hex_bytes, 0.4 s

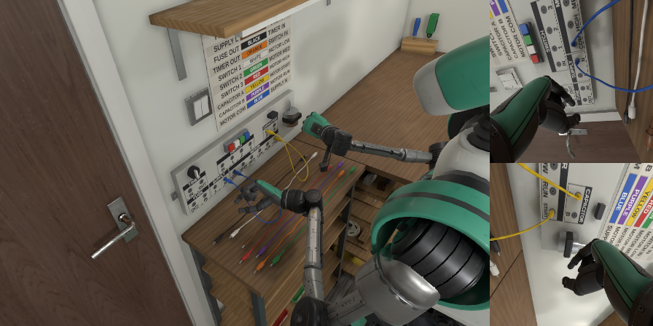R 198 663 1011, 28 42 86, -87 -28 42, 8, tips 15 31 125, 15 63 125, 6 43 74, -10 41 66, -21 39 59. L -80 708 680, -92 33 -23, 34 32 -88, 7, tips 15 -31 124, 15 -63 126, 7 -44 74, -10 -40 66, -22 -39 59. Base. Camera 831, -6 63 78, 100 9 0

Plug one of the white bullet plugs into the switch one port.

A4B75E9F5A8A899776ED38008008008008008008008008008008008008008008009018869134DE8C57D3ED1800800800800800800800800800800800800800800800800800800
